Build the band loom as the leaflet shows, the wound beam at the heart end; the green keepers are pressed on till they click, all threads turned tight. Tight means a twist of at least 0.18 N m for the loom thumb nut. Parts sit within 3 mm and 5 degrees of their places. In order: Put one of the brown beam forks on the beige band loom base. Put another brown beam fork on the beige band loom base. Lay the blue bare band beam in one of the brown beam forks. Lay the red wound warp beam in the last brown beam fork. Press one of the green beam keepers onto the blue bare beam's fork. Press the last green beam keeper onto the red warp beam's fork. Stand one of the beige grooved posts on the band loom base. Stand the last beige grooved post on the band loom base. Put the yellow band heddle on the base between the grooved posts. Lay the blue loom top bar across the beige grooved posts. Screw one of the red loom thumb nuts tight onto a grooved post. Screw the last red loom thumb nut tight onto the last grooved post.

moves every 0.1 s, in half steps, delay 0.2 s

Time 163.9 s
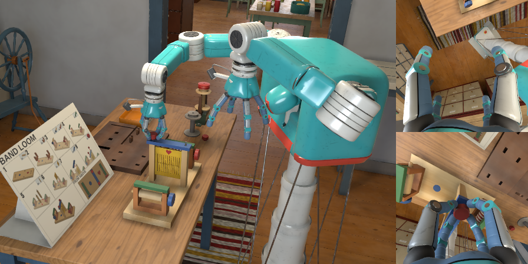C527 R473678585500600500553500585028t500480624i521500623m500521624r478500624e499619651 L532621500500600500478500598126t500573623i573500623m500427623r427500623e576586448

R498500502500512498500t500501500m500498500r502500500e501494508
R498500502500534500500t500506497i492500496m500491496r509500496
R496502500500562500500t500511495i484500492m500484492r516500492
R496504500498586500500t500509496i487500494m500487494r512500494
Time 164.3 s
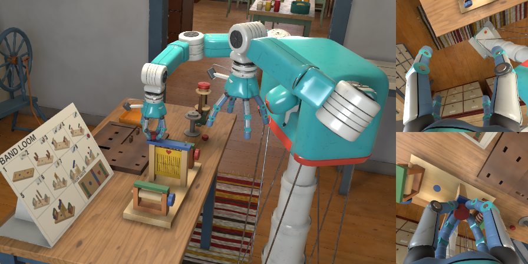C527 R473678585500600500556500583025t500481623i518500623m500519624r480500624e499618651 L532621500500600500478500598126t500573623i573500623m500427623r427500623e576586448

R496502500498600500500t500507497i489500495m500489495r510500495e501500508
R496502502500606500500
R496504502500606500500
R496502500500606500500
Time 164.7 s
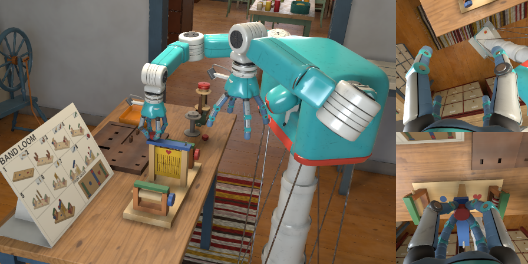C527 R473679585500600500593500537022t500483623i517500622m500518623r482500622e499619651 L532621500500600500478500598126t500573623i573500623m500427623r427500623e576586448

R496502500500606500500e501496506
R496502500498606500500t500508496i488500494m500488494r512500495
R496502502498606500500
R496502502500606500500
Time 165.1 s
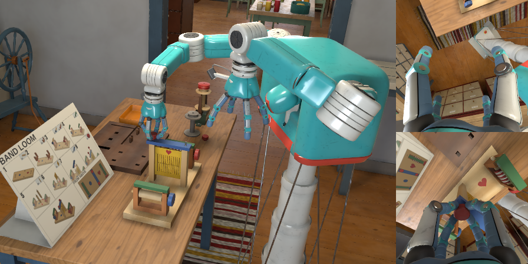C527 R473679585500600500592500460022t500482623i517500622m500518623r482500622e499619651 L532621500500600500478500598126t500573623i573500623m500427623r427500623e576586448

R496502502500606500500t500509496i487500494m500486494r513500494
R496502500498606500500t500510495i485500493m500485493r515500493
R496502500498606500500t500511495e501502508
R496502500500606500500
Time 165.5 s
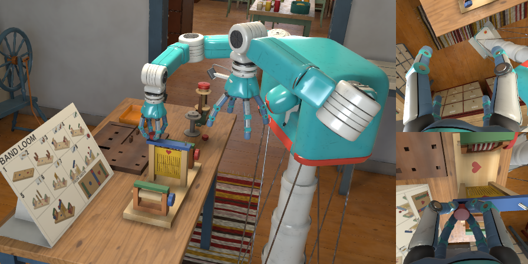C527 R473679585500600500535500406022t500483622i517500622m500518622r482500622e499620651 L532621500500600500478500598126t500573623i573500623m500427623r427500623e576586448

R496502502500606500500t500510495
R496502502500606500500e501500506
R496502502498606500500
R496502500498606500500
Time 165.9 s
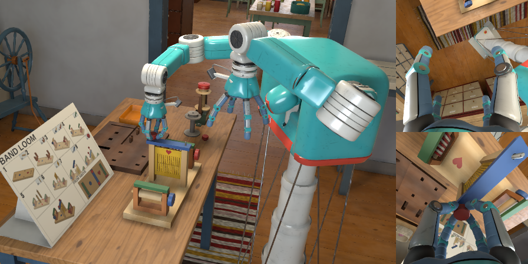C527 R473679585500600500458500409022t500483622i517500622m500518622r482500622e500621651 L532621500500600500478500598126t500573623i573500623m500427623r427500623e576586448

R496502500500606500500
R496502500500606500500
R496502502500606500500e501502506
R496502502500606500500m501484492
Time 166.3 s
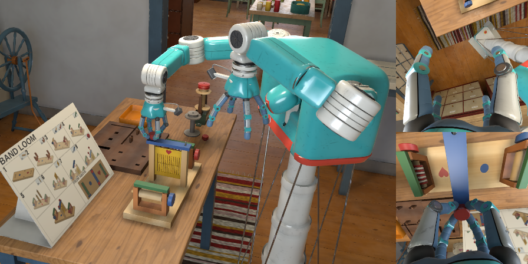C527 R473679585500600500406500466022t500483622i517500622m500518622r482500622e500622651 L532621500500600500478500598126t500573623i573500623m500427623r427500623e576586448

R496502502498606500500
R498502500498606500500
R496502502500606500500e501502506
R496502502500606500500
